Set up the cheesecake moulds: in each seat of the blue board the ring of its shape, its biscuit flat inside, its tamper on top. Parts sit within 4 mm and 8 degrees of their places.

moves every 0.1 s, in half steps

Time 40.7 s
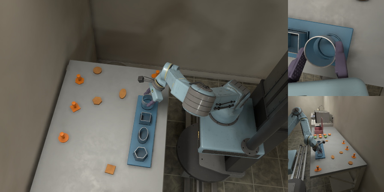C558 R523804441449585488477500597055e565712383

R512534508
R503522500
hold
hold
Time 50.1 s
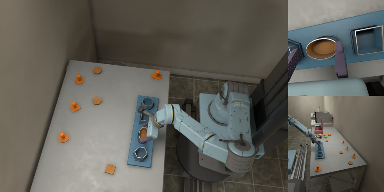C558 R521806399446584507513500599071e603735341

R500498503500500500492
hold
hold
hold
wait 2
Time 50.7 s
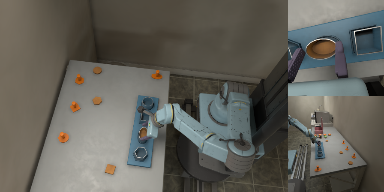C558 R521806399446584507513500599063e603735342

R496490495500496500500
R488482489500490500500
R476482479500480500500
R465488469500470500500
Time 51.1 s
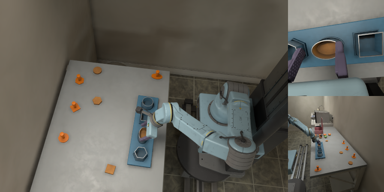C558 R518803396446584502505500600063e602732343

R460492463500464500500
R459494462501464502500
R459496462501462502500
R457498460498462501500
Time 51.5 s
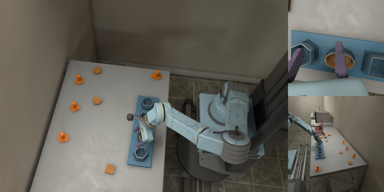C558 R509802388447584488477499597063e596728348

R459500459497464500500e462492520
R459500456500462500500e463496519
R460500458500462500500e463494522
R459500459498462501500
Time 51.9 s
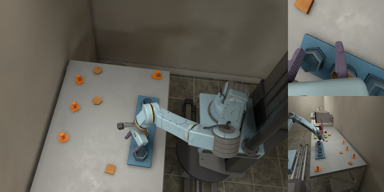C558 R500802379452583473450500587063e587726352

R460500458498464501500
R460502455498464501500
R460502455500462500500
R462504456500462500500
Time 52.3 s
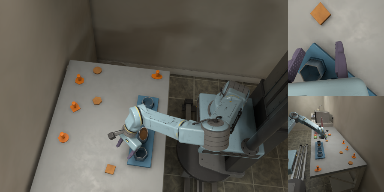C558 R492802369461583460428500569063e579726357

R463504455497462500500
R463506455497462500500
R463508455500464500500e455524518
R467508457500466500500e458528516
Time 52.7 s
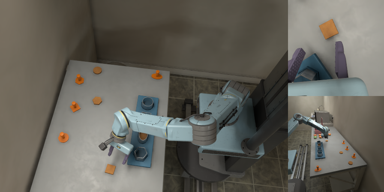C558 R484803359474582450411500546063e569729362

R473510463497470500500e462526517
R478512472497476500500
R483512478500482500500
R490510485500488500500
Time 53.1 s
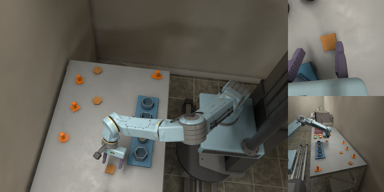C558 R479805352483582445405500530063e562735365

R496506495
hold
hold
hold
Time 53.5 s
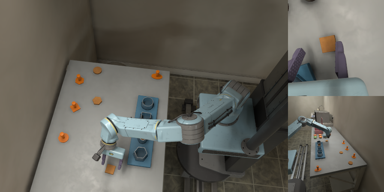C558 R478806351485582445404500526063e561736366

R502514496500500500488
R502528493
R503538492
R503540492
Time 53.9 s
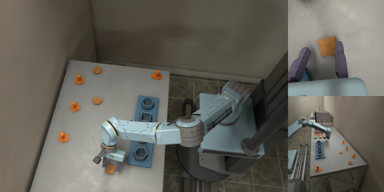C558 R479811350485582445404500526051e560738365

R503536495
R502530499
R503520500
R503512500
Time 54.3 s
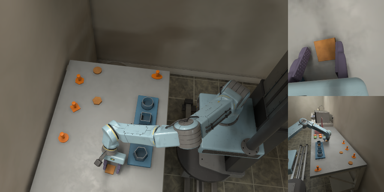C558 R479818349485582445404500526051e559742364

hold
R500502500
hold
hold
R500500500500498500484
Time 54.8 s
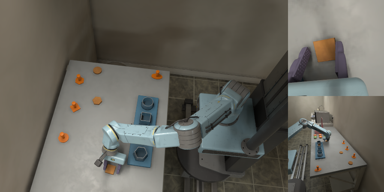C558 R479818349485582445404500526051e559742364

hold
hold
hold
R500496500500502500492
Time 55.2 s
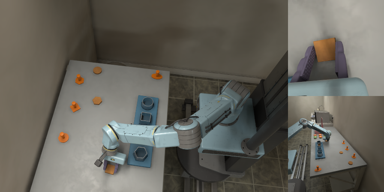C558 R479818349485582444403500526039e559742364

R501482504
R506466513500506500500e516478497
R518458532500518500504
R531458550500530500500
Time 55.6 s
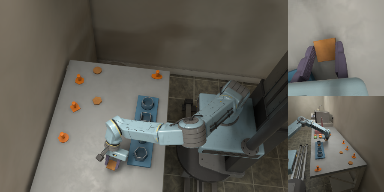C558 R481813353482582446405500532039e562737363

R536462562500536500500
R538470565500538500500
R538476565500540500500e545468485
R541480565500540500500e544476483
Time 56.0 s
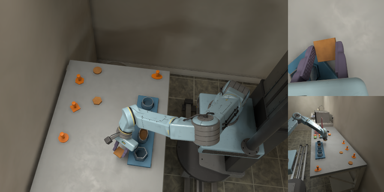C558 R490805369465582454421500561039e572727361

R540482564501538502500e541478486
R541484565501538502500e538478488
R540486564502538499500e535484488
R541488565502538499500e532488488
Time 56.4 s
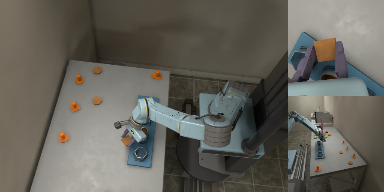C558 R499802383454582466441500581039e581722358

R543488564500538500500e532492485
R543490564500540500500e529494488
R543494564500540500500e526496488
R543494564500538500500e524500487
